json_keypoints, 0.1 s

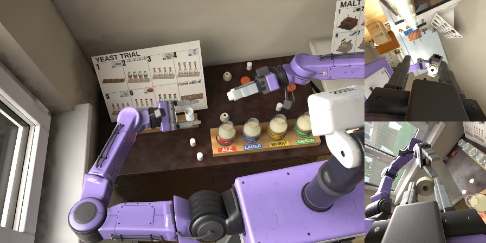R 431 79 335, -6 98 -21, 65 -12 -75, 35. L 430 216 273, 6 -97 -23, 84 -8 54, 58. Base. Camera -92 247 1193, 47 2 -88, -17 -98 -11
{"right": {"points": [438.2, -37.9, 360.2, 413.0, 82.6, 355.8, 448.9, 75.9, 314.2]}, "left": {"points": [422.5, 332.8, 300.7, 462.1, 213.3, 293.5, 397.0, 219.5, 251.5]}, "base": [0.0, 0.0, 0.000]}

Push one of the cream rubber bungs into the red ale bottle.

{"right": {"points": [441.9, -32.7, 434.8, 414.1, 78.3, 392.3, 447.1, 66.3, 363.5]}, "left": {"points": [413.4, 385.3, 324.6, 461.0, 275.0, 286.1, 394.0, 286.7, 248.4]}}
